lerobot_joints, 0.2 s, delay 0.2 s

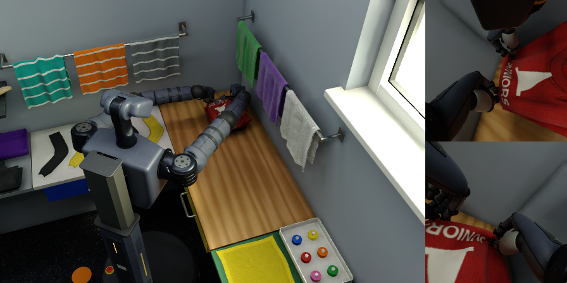R joints 91 10 -148 28 31 25 107, 823 -141 875, 29 26 -92, 81 44 38, 1, tips 18 39 124, 20 56 126, 6 54 127, -13 47 122, -28 49 109. L joints 80 -2 -86 50 37 -63 54, 733 -38 875, 17 14 -98, -98 13 -15, 0, tips 13 -49 121, 23 -56 127, 2 -47 124, -13 -47 122, -28 -49 110. Torso joints 630. Base. Camera -849 -749 2397, 63 27 -73, 39 -92 -1
{"right_j1.pos": 90.9, "right_j2.pos": 9.9, "right_j3.pos": -147.6, "right_j4.pos": 28.4, "right_j5.pos": 30.8, "right_j6.pos": 25.3, "right_j7.pos": 106.8, "right_grip.pos": 1, "right_thumb_x.pos": 18.5, "right_thumb_y.pos": 39.0, "right_thumb_z.pos": 124.1, "right_index_x.pos": 19.9, "right_index_y.pos": 56.0, "right_index_z.pos": 126.2, "right_middle_x.pos": 6.3, "right_middle_y.pos": 54.2, "right_middle_z.pos": 126.5, "right_ring_x.pos": -12.8, "right_ring_y.pos": 47.4, "right_ring_z.pos": 121.9, "right_little_x.pos": -27.8, "right_little_y.pos": 49.2, "right_little_z.pos": 109.4, "left_j1.pos": 79.7, "left_j2.pos": -2.0, "left_j3.pos": -85.6, "left_j4.pos": 50.2, "left_j5.pos": 37.4, "left_j6.pos": -63.3, "left_j7.pos": 53.6, "left_grip.pos": 0, "left_thumb_x.pos": 13.0, "left_thumb_y.pos": -48.8, "left_thumb_z.pos": 121.1, "left_index_x.pos": 22.6, "left_index_y.pos": -55.6, "left_index_z.pos": 126.6, "left_middle_x.pos": 2.3, "left_middle_y.pos": -47.4, "left_middle_z.pos": 123.6, "left_ring_x.pos": -12.7, "left_ring_y.pos": -46.9, "left_ring_z.pos": 122.0, "left_little_x.pos": -27.7, "left_little_y.pos": -49.0, "left_little_z.pos": 109.6, "t1.pos": 629.9, "forward.pos": 0.0, "left.pos": 0.0, "turn_left.pos": 0.0}

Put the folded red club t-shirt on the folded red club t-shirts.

{"right_j1.pos": 89.3, "right_j2.pos": 8.6, "right_j3.pos": -147.1, "right_j4.pos": 24.8, "right_j5.pos": 26.1, "right_j6.pos": 26.4, "right_j7.pos": 111.5, "right_grip.pos": 0, "right_thumb_x.pos": 20.3, "right_thumb_y.pos": 77.3, "right_thumb_z.pos": 102.2, "right_index_x.pos": 19.6, "right_index_y.pos": 31.4, "right_index_z.pos": 114.4, "right_middle_x.pos": 5.1, "right_middle_y.pos": 39.7, "right_middle_z.pos": 118.8, "right_ring_x.pos": -12.7, "right_ring_y.pos": 47.7, "right_ring_z.pos": 121.8, "right_little_x.pos": -27.7, "right_little_y.pos": 49.2, "right_little_z.pos": 109.4, "left_j1.pos": 79.2, "left_j2.pos": -2.3, "left_j3.pos": -85.5, "left_j4.pos": 48.9, "left_j5.pos": 37.7, "left_j6.pos": -62.3, "left_j7.pos": 53.1, "left_grip.pos": 0, "left_thumb_x.pos": 20.0, "left_thumb_y.pos": -77.0, "left_thumb_z.pos": 103.6, "left_index_x.pos": 18.9, "left_index_y.pos": -30.5, "left_index_z.pos": 114.7, "left_middle_x.pos": 4.9, "left_middle_y.pos": -40.5, "left_middle_z.pos": 119.5, "left_ring_x.pos": -12.7, "left_ring_y.pos": -46.9, "left_ring_z.pos": 122.0, "left_little_x.pos": -27.6, "left_little_y.pos": -49.5, "left_little_z.pos": 109.6, "t1.pos": 630.1, "forward.pos": 0.0, "left.pos": 0.0, "turn_left.pos": 0.0}
